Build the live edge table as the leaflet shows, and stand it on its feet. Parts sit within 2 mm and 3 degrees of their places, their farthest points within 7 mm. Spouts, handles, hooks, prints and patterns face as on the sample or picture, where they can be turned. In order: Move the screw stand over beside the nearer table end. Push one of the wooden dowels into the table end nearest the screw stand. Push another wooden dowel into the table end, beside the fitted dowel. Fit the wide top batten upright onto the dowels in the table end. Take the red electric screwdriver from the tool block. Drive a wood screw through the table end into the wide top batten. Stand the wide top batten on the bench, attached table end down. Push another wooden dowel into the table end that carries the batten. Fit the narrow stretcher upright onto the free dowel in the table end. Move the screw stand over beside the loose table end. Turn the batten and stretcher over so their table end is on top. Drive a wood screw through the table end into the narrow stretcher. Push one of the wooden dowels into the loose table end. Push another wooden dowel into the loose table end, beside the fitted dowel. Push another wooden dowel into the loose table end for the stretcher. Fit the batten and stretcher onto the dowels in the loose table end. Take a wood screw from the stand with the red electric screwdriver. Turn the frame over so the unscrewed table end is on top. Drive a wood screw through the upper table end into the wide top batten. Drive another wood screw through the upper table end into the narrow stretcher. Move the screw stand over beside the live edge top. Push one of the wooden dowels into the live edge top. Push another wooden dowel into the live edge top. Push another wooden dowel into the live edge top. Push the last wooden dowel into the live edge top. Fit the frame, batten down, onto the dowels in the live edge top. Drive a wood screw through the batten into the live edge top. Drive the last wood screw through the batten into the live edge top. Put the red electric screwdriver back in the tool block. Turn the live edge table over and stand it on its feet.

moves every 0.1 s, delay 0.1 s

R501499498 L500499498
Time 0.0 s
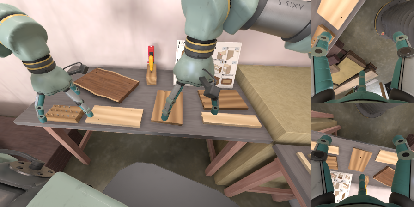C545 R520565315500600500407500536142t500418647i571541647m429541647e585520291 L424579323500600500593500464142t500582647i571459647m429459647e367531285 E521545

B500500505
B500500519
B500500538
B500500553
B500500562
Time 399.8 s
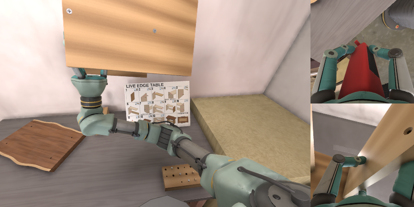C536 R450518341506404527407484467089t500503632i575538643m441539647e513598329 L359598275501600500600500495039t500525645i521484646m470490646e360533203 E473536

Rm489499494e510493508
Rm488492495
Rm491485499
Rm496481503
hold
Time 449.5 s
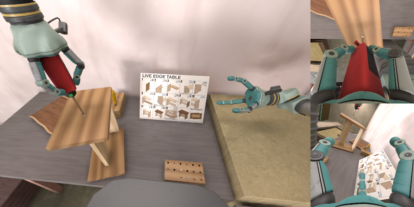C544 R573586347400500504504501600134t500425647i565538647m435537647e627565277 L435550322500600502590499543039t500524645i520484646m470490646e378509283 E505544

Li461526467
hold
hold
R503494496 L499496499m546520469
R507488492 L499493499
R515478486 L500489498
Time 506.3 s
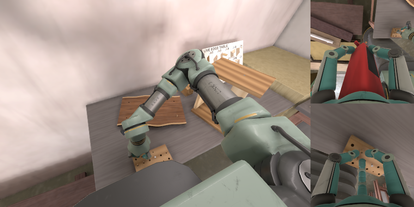C547 R482650307500600500591499542017t500484646i514508646m486508646e530557344 L396542279499600501558500582039t500524645i519483646m469491646e369504218 E476547

R501510499
R502510499
R502508499
R501505499
R501503499
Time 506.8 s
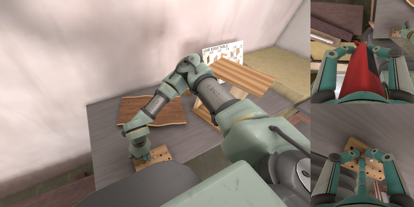C547 R481654307500600499591500542017t500484646i514508646m486508646e530561344 L396542279499600501558500582039t500524645i519483646m469491646e369504218 E476547

hold
hold
hold
Rt500504500i496498500m504498500
hold
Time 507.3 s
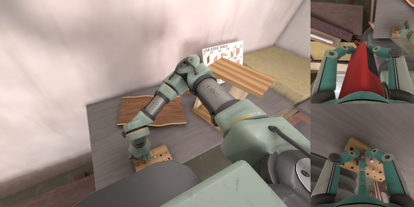C547 R481655307500600499591500542016t500484646i514508646m486508646e530561344 L396542279499600501558500582039t500524645i519483646m469491646e369504218 E476547

Rt500504500i496498500
Rt500504500i496498500m504498500
Rt500504500i496498500m504498500
Rt500504500i496497500m504498500
Rt500501500i498499499m502499499
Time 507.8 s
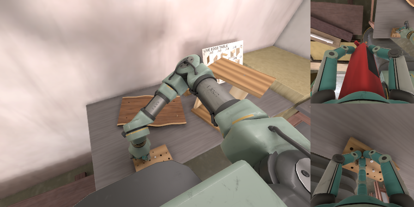C547 R481654307500600499591500542005t500490647i509505647m491505647e530561344 L396542279499600501558500582039t500524645i519483646m469491646e369504218 E476547

Rt500504497i494496496m506496496
Rt500506496i492495494m508495494
hold
Ri493496496m507496496
hold
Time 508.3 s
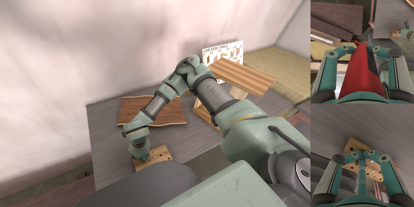C547 R482655307500600499591500542004t500490646i508505646m492505646e530561344 L396542279499600501558500582039t500524645i519483646m469491646e369504218 E476547

hold
hold
R501497500
R501495500
R501493500
R502490499
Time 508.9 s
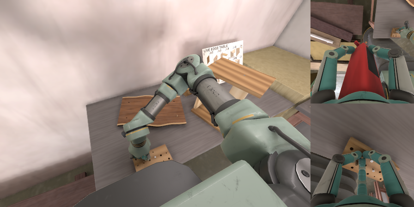C547 R481654307500600499591500542004t500490646i508505646m492505646e531560344 L396542279499600501558500582039t500524645i519483646m469491646e369504218 E476547

R502486499
R502482500500501500500
R504481506500503500500
R509481513500507500500
R515484526500512500500
